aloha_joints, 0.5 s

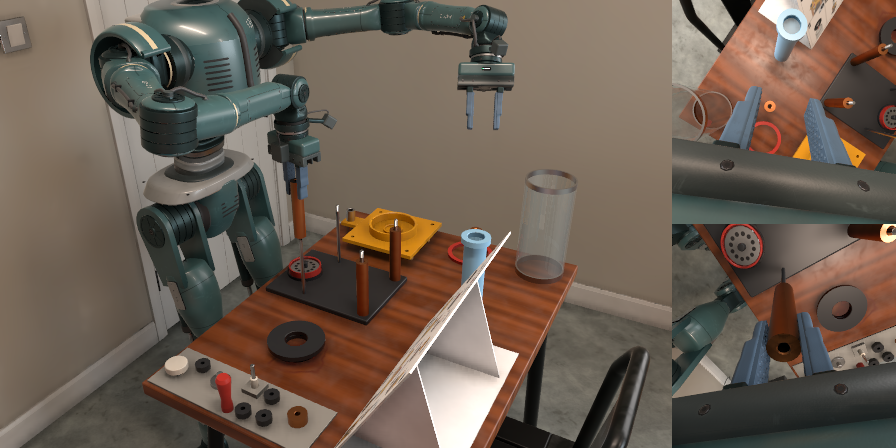R joints 88 34 -96 126 -96 85 16, 329 -88 272, 0 0 -100, 97 -25 0, 25. L joints 95 35 -91 63 -68 71 -42, 627 167 381, 19 -46 -87, -93 -38 0, 41. Torso joints 492. Base. Camera 1029 -1023 818, -48 74 -47, 85 53 -4
[1.659, 0.603, -1.580, 1.101, -1.187, 1.242, -0.730, 0.37, 1.538, 0.595, -1.674, 2.192, -1.667, 1.490, 0.287, 0.23, 0.492, 0.000, 0.000, 0.000]

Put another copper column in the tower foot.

[1.659, 0.604, -1.580, 1.102, -1.187, 1.241, -0.730, 0.37, 1.520, 0.594, -1.690, 2.190, -1.694, 1.478, 0.288, 0.12, 0.492, 0.000, 0.000, 0.000]
